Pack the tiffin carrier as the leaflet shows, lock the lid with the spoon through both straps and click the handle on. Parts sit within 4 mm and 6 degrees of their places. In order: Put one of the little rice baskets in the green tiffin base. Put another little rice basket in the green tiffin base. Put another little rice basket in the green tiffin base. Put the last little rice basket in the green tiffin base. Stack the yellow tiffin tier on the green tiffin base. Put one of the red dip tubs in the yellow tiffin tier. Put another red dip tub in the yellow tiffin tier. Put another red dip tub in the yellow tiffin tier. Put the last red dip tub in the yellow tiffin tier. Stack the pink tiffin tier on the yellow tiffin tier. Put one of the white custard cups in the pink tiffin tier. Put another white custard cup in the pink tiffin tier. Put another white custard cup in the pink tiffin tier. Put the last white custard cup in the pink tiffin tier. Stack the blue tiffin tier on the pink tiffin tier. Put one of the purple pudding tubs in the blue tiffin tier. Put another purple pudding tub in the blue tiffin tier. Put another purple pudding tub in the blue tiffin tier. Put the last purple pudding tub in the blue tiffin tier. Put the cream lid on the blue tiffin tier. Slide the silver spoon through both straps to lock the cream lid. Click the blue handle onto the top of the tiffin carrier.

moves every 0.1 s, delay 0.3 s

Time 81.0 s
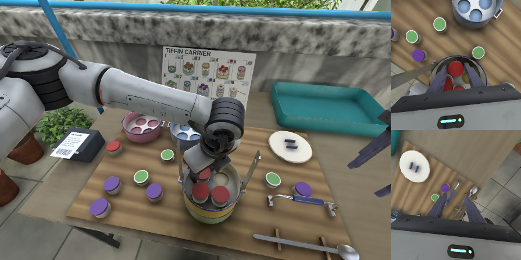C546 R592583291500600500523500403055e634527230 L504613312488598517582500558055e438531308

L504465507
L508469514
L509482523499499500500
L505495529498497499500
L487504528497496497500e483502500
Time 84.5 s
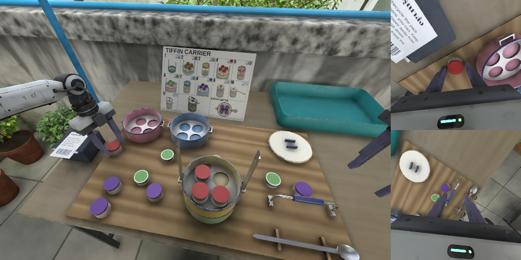C546 R592583291500600500523501403055e634527230 L421629347518598489551500586061e384544286

hold
hold
hold
hold
hold
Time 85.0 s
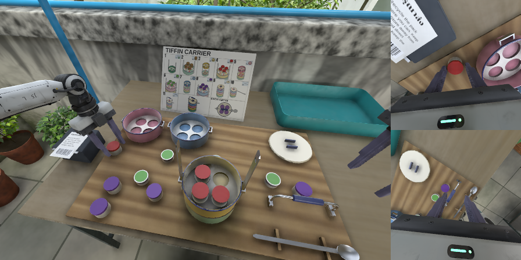C546 R592583291500600500523500403055e634527230 L421628347518598489551500586059e384544286

hold
L500488500
L503476499
L514471496500499500500
L527471493500497500500
L538473491500493500500
L544476489499489499500e504489505
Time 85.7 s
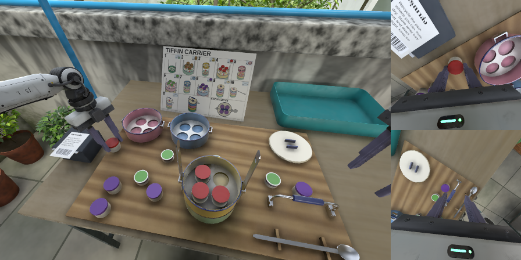C546 R592583291500600500523500403055e634527230 L422622347518598490551500586046e383542285

L546479489499485499500
L546480489500483499500
L546481489500482500500
L546481489499482500500
L546482489499482499500
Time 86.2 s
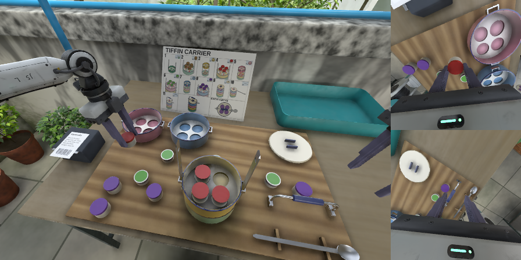C546 R592583291500600500523500403055e634527230 L444608341519598493533500594046e384536287

L546483488500482499500e516488512
L546484487500482499500
L546484486500482500500
L546485485500482500500
L545486484500482499500
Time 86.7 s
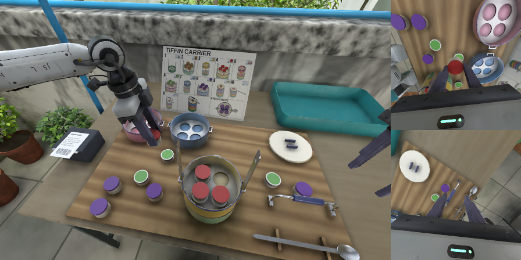C546 R592583291500600500523500403055e634527230 L470598335521598500499500600046e392531293

L545488483500482499500
L545489481500482499500
L544492478500482500500
L542496474500483500500e538488510
L541501472500486499500e540490508
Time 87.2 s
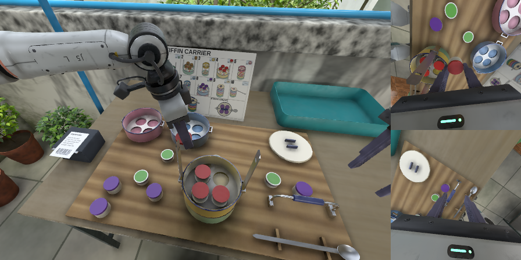C546 R592583291500600500523500403055e634527230 L495591326519598507466500594046e407525301

L538507472500490499500e538495506
L528513478499495499500e529501504
L517515487
L507511495
hold
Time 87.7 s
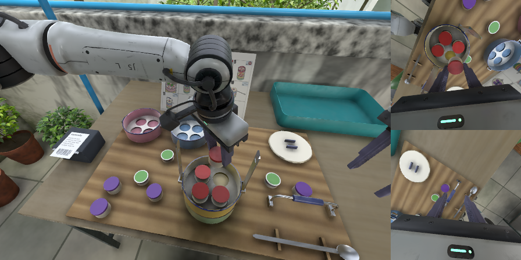C546 R592583291500600500523500403055e634527230 L515591313517598512444499583046e429520306

L500500500
hold
L500501500
L500508500
L500517500
L500526500
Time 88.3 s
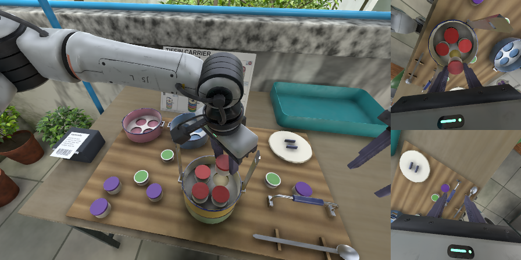C546 R592583291500600500523501403055e634527230 L520596309518598512443501582046e433522307

L500531500
L500527501
L500519500
L500512500
L501509500500500500510
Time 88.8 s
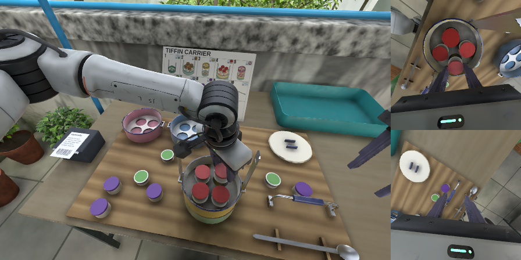C546 R592583291500600500523501403055e634527230 L520608309517598511443501582046e434528308

L500505500500500500509
hold
hold
hold
hold
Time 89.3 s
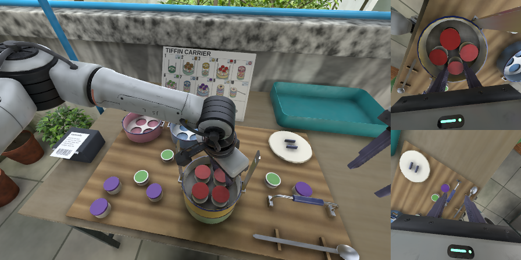C546 R592583291500600500523500403055e634527230 L520613310517598511443501582046e435531308

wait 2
R499500500 L500489500
L500477500
L500470500
L499467501
L496467504
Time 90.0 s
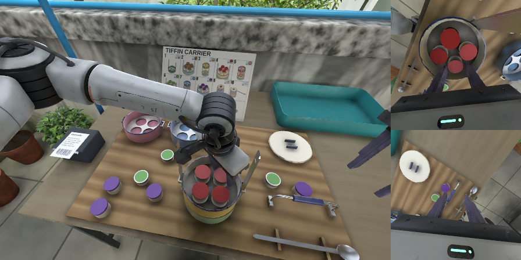C546 R592583291500600500523500403055e634527230 L520610310518598512443500582055e434530308

L490470508
L477479516500503501500
L466488525499506502491
L460497528498510503500
L458503528498513503482
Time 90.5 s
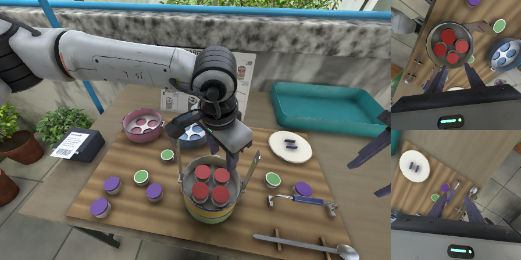C546 R592583291500600500523501403055e634527230 L516593312518598512444500583055e431522307

L458508527499514504500e473506493
L458511526499515504492e477506493
L457513525499515504500e479507493
L457515525499514504497
L457516525499514504500
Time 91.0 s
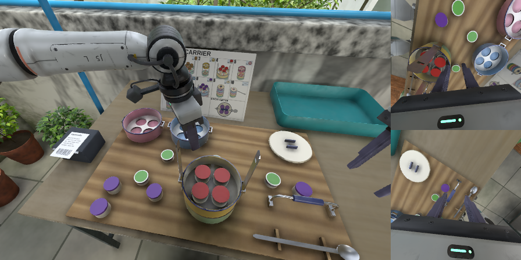C546 R592583291500600500523501403055e634527230 L496593326515599506460500592037e414524304

L457516524500515505500
L457517523500515505500
L458517524500514504500
L458517524500514504500
L457518524501514504500
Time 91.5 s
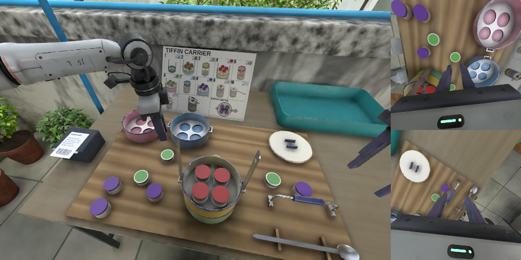C546 R592583291500600501523501403055e634527230 L471602341507600500490500600026e403529300

L458518524501512504500
L459517523501509503500
L467514518
L477510512
L489505507
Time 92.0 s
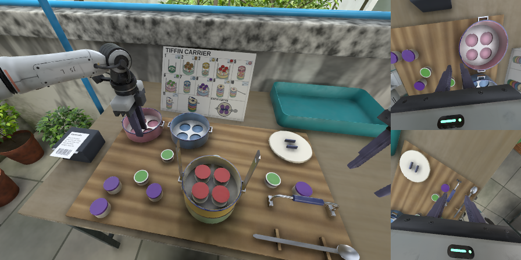C546 R592583291500600501523501403055e634527230 L447611354501600499515500599026e399534298

hold
hold
hold
hold
hold
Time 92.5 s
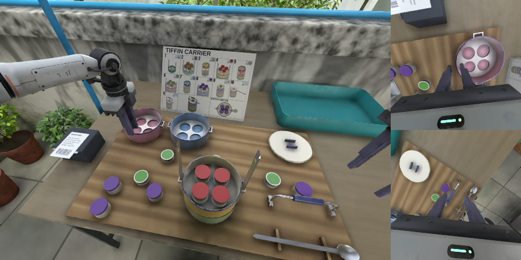C546 R592583291500600500523501403055e634527230 L439615359501600500517500599026e397536297

L500506501
L500513501
L500517500
L500518500500501500500
L500517500e504504503
Re500499500 L500513500
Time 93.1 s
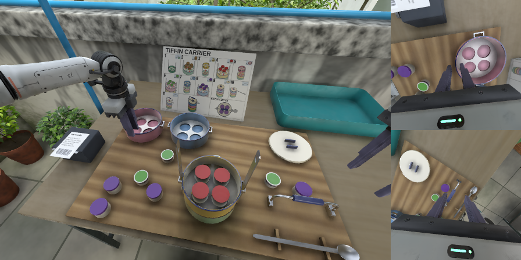C546 R592583291500600500523501403055e634527230 L439617359500600500516500599026e398538297

L500506500
hold
L500501500
L500500500500500500474
L500500500
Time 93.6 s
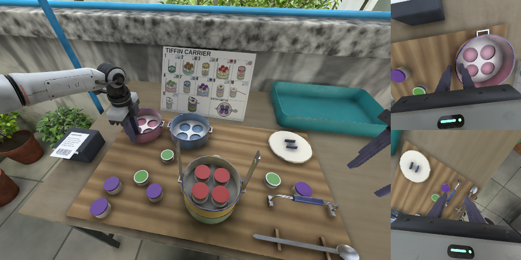C546 R592583291500600501523501403055e634527230 L439626359500600500517500598026e399539298

hold
hold
hold
hold
hold
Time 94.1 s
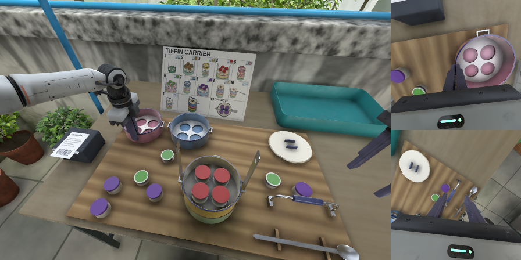C546 R592583291500600500523500403055e634527230 L439626359500600500517500599003e399540298

hold
L500489500
L501476500
R500500500 L506463498
L511457492
L518454487
L524455483
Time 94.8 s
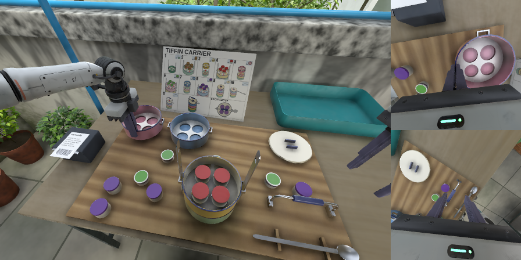C546 R592583291500600500523500403055e634527230 L439619358500600499517501598003e399538298

L528458480
L531460479
L531462478
L532462478
L533463477
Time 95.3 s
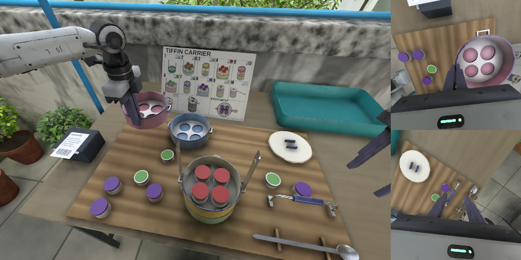C546 R592583291500600500523500403055e634527230 L451595350500600500517500599003e398527297

L533464476
L533466475
L533466474
L533467472
L533469470
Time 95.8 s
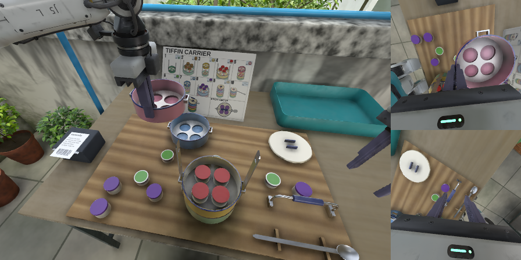C546 R592583291500600500523500403055e634527230 L469575337500600499517501599003e404518298

L532471468e520479499
L532474466e520478497
L530477462
L529482459
L526489456
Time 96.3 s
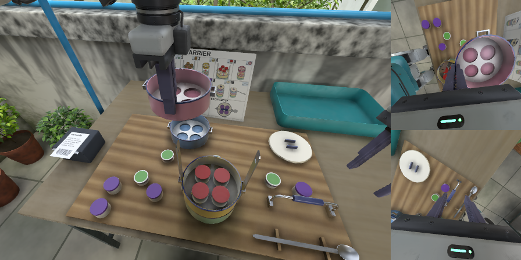C546 R592583291500600500523500403055e634527230 L487558320500600499517501599003e415507299

L523495453
L522501451
L520507454
L514512466
L508515479e507498499
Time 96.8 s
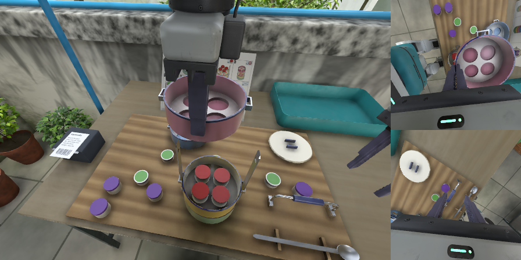C546 R592583291500600500523500403055e634527230 L500552299500600500517500599003e426498298

L504511491
L501503498
hold
hold
L500504501501499500500
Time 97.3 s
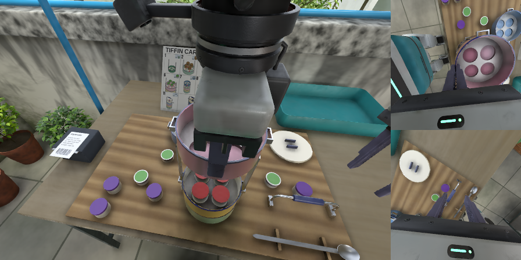C546 R592583291500600500523500403055e634527230 L507558282500600499517501599003e433496297

L500510501
L500517500501500499500
L500521500
L500521500501500500500
L501520501
L500516500
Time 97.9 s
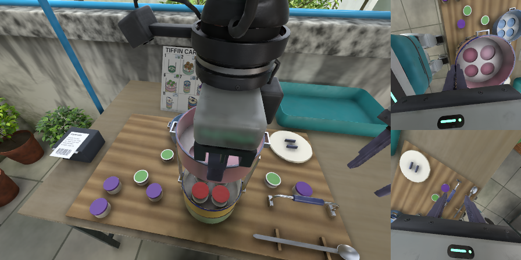C546 R592583291500600500523501403055e634527230 L507562283500600500517500599003e433498298

L500511500
L500509500
L500507500
L500503500
hold
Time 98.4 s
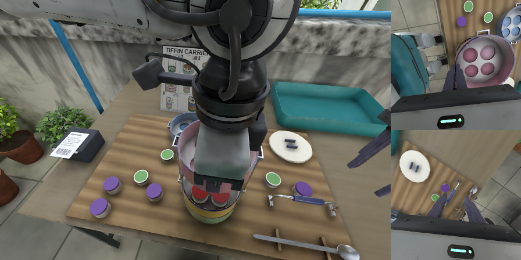C546 R592583291500600500523500403055e634527230 L507572283500600500517500599003e433502300

hold
L500511500
L500524500
L500533500
L500537501e505513506
